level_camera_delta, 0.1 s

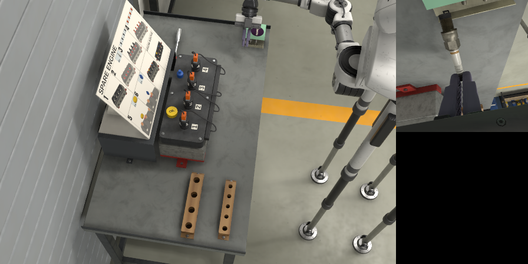R 202 1603 1327, -9 80 -60, 99 1 -15, 4. Base. Camera 1681, 0 87 48, 100 0 0

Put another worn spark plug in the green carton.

R501512507506500499496 B500500500
